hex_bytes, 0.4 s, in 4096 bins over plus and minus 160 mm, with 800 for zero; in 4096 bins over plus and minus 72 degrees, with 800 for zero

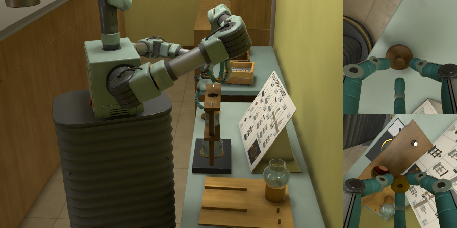R 161 600 1600, 0 100 0, 99 0 16, 23, tips 0 -19 146, 17 10 146, -17 10 146. L 140 870 1948, 0 100 0, 52 0 86, 34, tips 0 25 146, 21 -13 146, -22 -13 147. Base. Camera 933, -2 42 91, 100 4 0

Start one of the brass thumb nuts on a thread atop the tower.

A607D388B8027FA7F6F1B800800800800800800800800800803804802800800800C29800800800800800800800800800800800800
